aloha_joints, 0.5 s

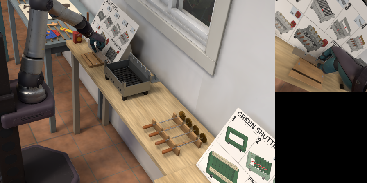R joints -37 20 -3 106 -42 29 68, 506 244 66, 0 0 -100, 100 -1 0, 0, tips 15 39 124, 24 52 126, 7 54 125, -10 40 58, -21 40 53. Torso joints 513. Base. Camera -275 -1458 1171, 43 68 -59, 87 -48 8
[-0.645, 0.343, -0.051, 1.851, -0.732, 0.512, 1.182, 0.00, 0.015, 0.039, 0.124, 0.024, 0.052, 0.126, 0.007, 0.054, 0.125, -0.010, 0.040, 0.058, -0.021, 0.040, 0.053, 0.513, 0.000, 0.000, 0.000]

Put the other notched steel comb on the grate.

[-0.420, 0.069, -0.032, 1.935, -0.478, 0.571, 0.723, 0.01, 0.017, 0.054, 0.118, 0.021, 0.043, 0.122, 0.006, 0.047, 0.121, -0.011, 0.042, 0.057, -0.021, 0.041, 0.052, 0.513, 0.000, 0.000, 0.000]
